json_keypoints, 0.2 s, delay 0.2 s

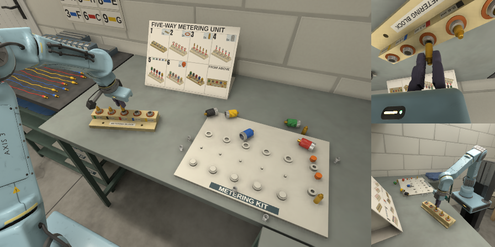R 579 217 91, 19 1 -98, 0 100 1, 13. Base. Camera 118 -313 599, 63 33 -70, 42 -91 -5
{"arm": {"points": [556.7, 215.2, 208.7, 579.1, 200.4, 90.6, 579.2, 233.4, 91.1]}, "base": [0.0, 0.0, 0.000]}

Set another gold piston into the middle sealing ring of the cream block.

{"arm": {"points": [555.7, 213.6, 193.5, 578.7, 201.2, 75.4, 578.7, 231.4, 76.1]}, "base": [0.0, 0.1, 0.000]}
